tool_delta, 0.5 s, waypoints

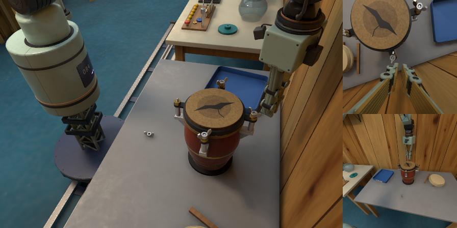R 242 498 493, -1 100 1, 70 0 71, 11. Base. Camera 1470, -5 72 70, 100 7 0

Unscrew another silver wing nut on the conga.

R558488499500499500489 B500500500
